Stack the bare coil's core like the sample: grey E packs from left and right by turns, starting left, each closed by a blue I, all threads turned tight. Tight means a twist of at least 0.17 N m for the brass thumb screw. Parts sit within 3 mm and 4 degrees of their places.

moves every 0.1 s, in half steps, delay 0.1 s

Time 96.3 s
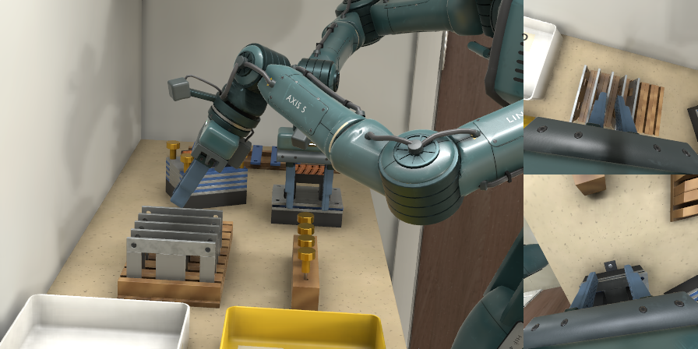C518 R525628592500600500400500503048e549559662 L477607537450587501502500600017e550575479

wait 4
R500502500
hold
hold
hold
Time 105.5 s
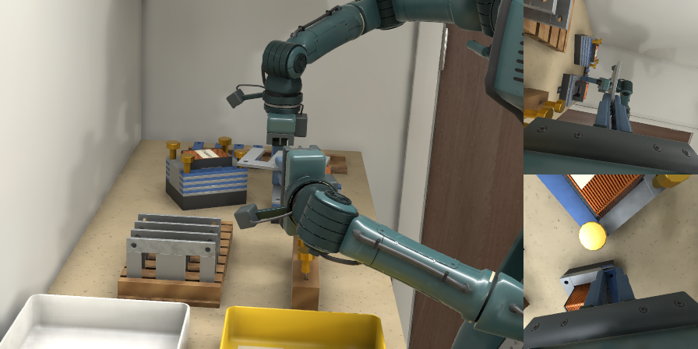C518 R513626618500600501502499600020e561553673 L513595548476499597500400499005e595613470

hold
hold
R500498500500500500510
R500500500500500500505
hold
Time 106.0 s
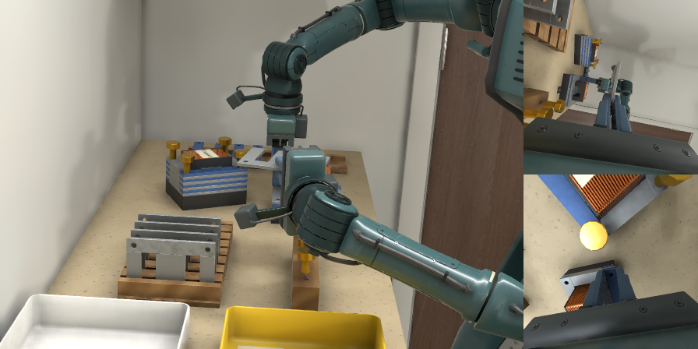C518 R513626618500600501502499600026e561553672 L513595548476499597500400499005e595613470

R500500500
R500496500
R498488499
R496474495500498500500
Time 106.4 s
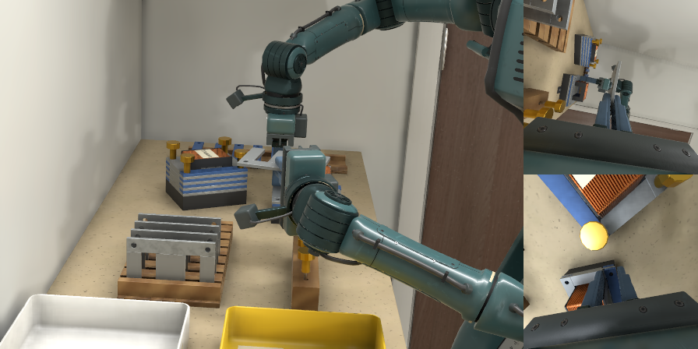C518 R513625618500600500502500600025e561553672 L513595548476499597500400499005e595613470

R495460488500494500500
R495448472500484500500
R497440452500474500500
R499440428500462500500e455490470
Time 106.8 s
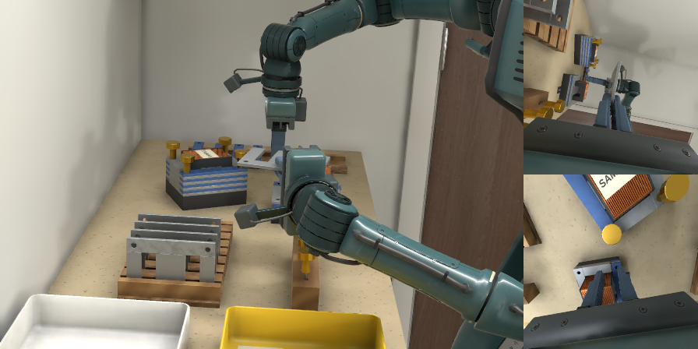C518 R512615612500600500491500600025e558551671 L513595548476499597500400499005e595613470

R500442410500450500500e439486454
R502446400501442498526 L500500500
R503448394500440500500
R503448394500440500500
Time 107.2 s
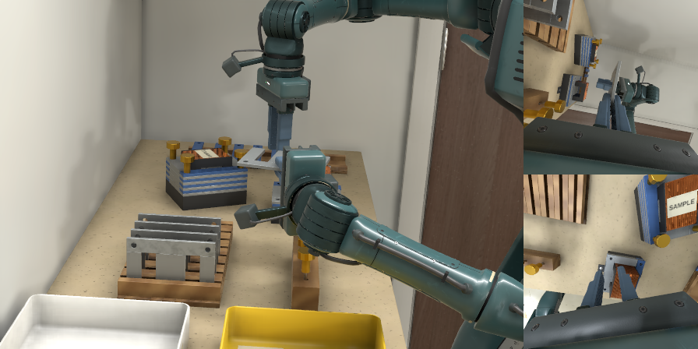C518 R512604594500600501457499590030e548549663 L513595548476499597500400499005e595612470

R505448395498440499500
R503448394498442499500 L500498500
R504448392500442500500
R504454399500444500500e454472410
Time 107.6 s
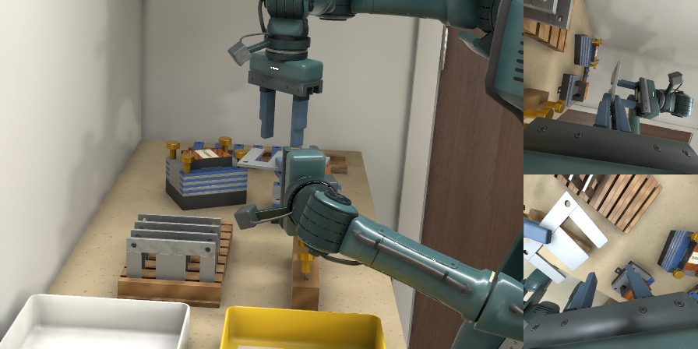C518 R513593572500600501423500563051e534546646 L513595548476499597500400499005e595613470

R503466410500448500500
R502484428500460500500
R501502450498472499500
R501514470498484499500
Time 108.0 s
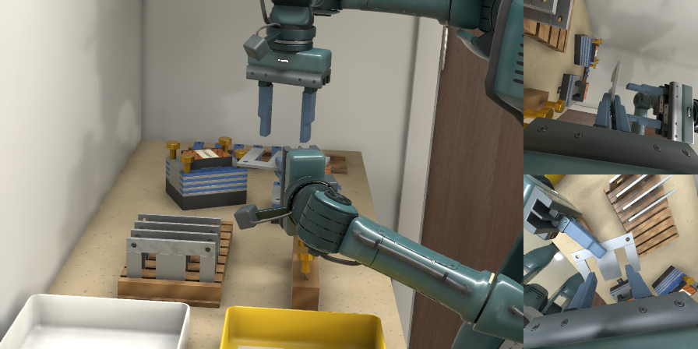C518 R513587554500600501406500533051e526542628 L513595548476499597500400499005e595613470

R501520489
R501514498499498502500
hold
R500502500500500500500
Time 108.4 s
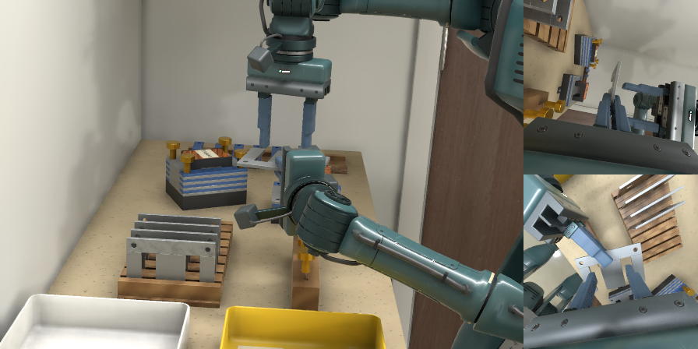C518 R514590551500600501404500528051e526544625 L513595548476499597500400499005e595613470

hold
hold
R499506502
R499512502500498500500
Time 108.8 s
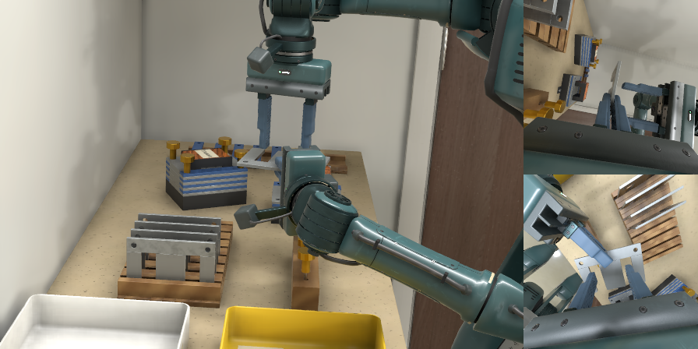C518 R513591551500600501404500528051e526544624 L513595548476499597500400499005e595613470

R499520502
R500522500500496500500
R500518500
R500510500
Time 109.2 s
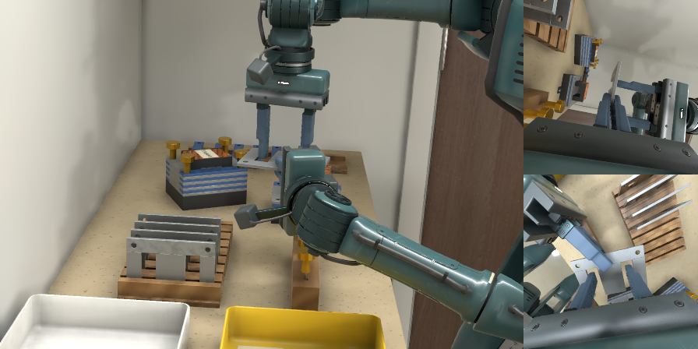C518 R513595551500600501403500526051e526546625 L513595548476499597500400499005e595613470

R500504500
hold
R500500500500500500477
hold
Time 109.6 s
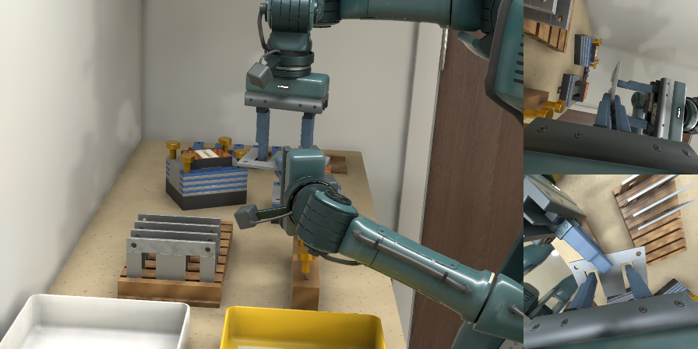C518 R513596551500600501403500526051e526547625 L513595548476499597500400499005e595613470

hold
hold
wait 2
L502500501500500500512
hold
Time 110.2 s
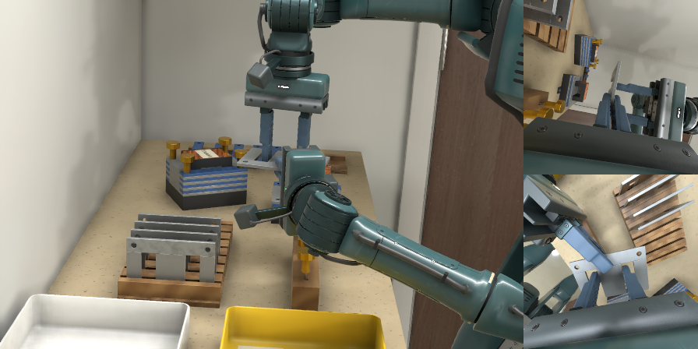C518 R513596551500600501403500526040e526547625 L513595548476499597500400499005e595613470

hold
hold
R501498503 L501500494
R502498505 L503500486
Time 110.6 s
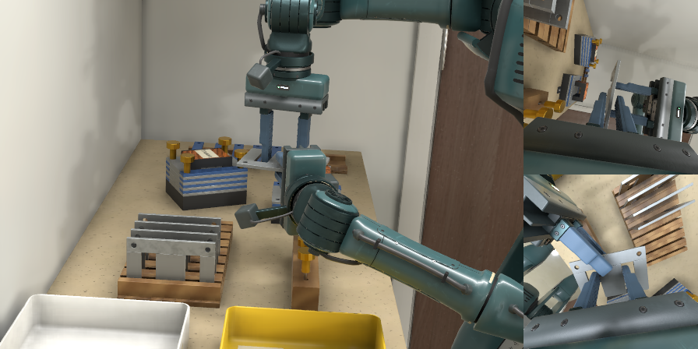C518 R513596551500600501403500526040e526547625 L513595549476499597500400499017e595613470

R505498516500504500500 L504500477497500501500
R508500527500508500500 L502502464493500501500
R510502543500520500500 L491502463480498503500
R511506557500536500500 L476502470465496505500
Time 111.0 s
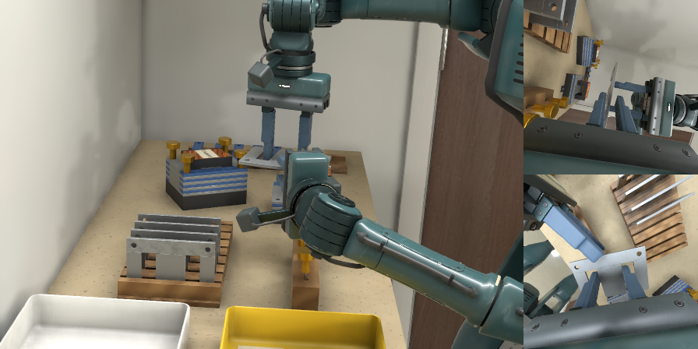C518 R514596555500600501404500528040e527547628 L514595544476502597500400502017e596612467

R512510571500554500500 L460502482448494507500
R513512579501572498500e534500574 L446502495435492509500
R513516583501584498500 L440506501431490512500
R512518585500592500500 L438510500430490511500
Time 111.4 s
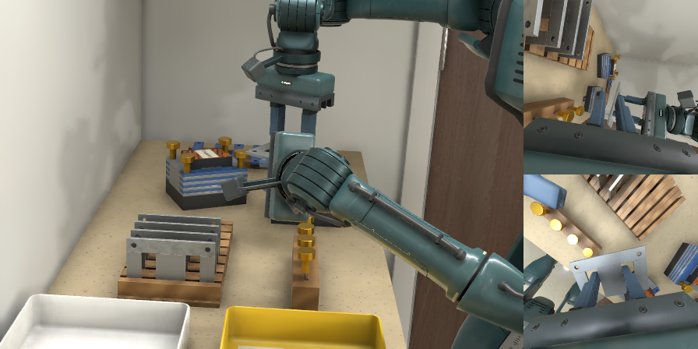C518 R517598569501600501422500563040e532548642 L506596540471534589505407537017e585603458

R514518586500594500500 L439516498430490511500
R514518586500596500500 L437520497429490512500
R514518586500596500500 L440528496428490510500
R514518586501596498500e566494562 L442530493428490510500
